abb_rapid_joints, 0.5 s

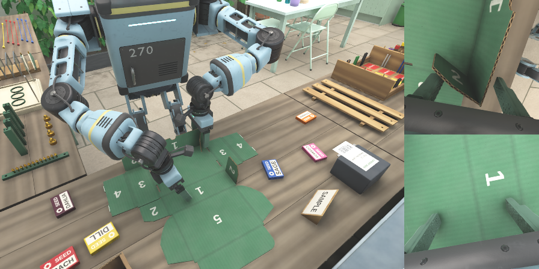R joints 86 19 -73 63 81 -75 -57, 584 -76 17, -4 34 -94, 99 11 0, 109. L joints 102 23 -102 104 77 -77 -2, 424 64 37, 0 0 -100, -100 -8 0, 79. Torso joints 445. Base. Camera 1037 -188 634, -69 29 -66, 39 92 0
T_ROB_R: MoveAbsJ [86.3,18.5,-73.2,63.2,81.4,-74.6,-57.5], vmax, fine, tool0;
T_ROB_R: g_MoveTo 109.0;
T_ROB_L: MoveAbsJ [102.0,23.4,-102.0,104.4,77.0,-76.9,-1.9], vmax, fine, tool0;
T_ROB_L: g_MoveTo 78.5;
Set_torso [445.2];
Set_base [0.0,0.0,0.0];

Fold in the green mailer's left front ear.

T_ROB_R: MoveAbsJ [85.8,18.5,-73.6,63.2,80.9,-73.9,-57.7], vmax, fine, tool0;
T_ROB_R: g_MoveTo 110.0;
T_ROB_L: MoveAbsJ [102.8,18.6,-102.1,100.3,78.3,-76.9,-1.6], vmax, fine, tool0;
T_ROB_L: g_MoveTo 17.7;
Set_torso [443.5];
